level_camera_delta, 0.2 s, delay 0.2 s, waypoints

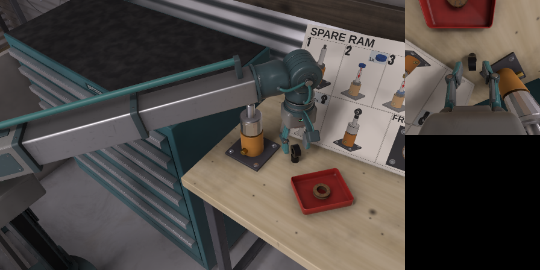R 146 706 647, -1 100 0, -98 -1 -19, 42. Base. Camera 1646, -9 70 71, 99 13 0

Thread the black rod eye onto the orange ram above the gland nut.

R500517500500501500500 B500500500
